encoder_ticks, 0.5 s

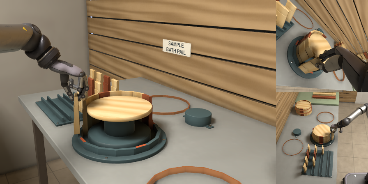R joints 97 97 75 139 -137 -75 79, 402 -309 134, 6 -3 -100, 87 -49 7, 4, tips 13 31 104, 20 48 105, 5 48 105, -8 36 47. Torso joints 774. Base. Camera 50 -1004 380, 61 73 -29, 77 -64 0
3154,3146,2900,3624,491,1200,2950,4,13,31,104,20,48,105,5,48,105,-8,36,47,774,0,0,2048

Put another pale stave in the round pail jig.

3153,3148,2899,3624,487,1207,2942,0,14,41,101,19,42,103,5,42,102,-8,36,47,774,0,0,2048
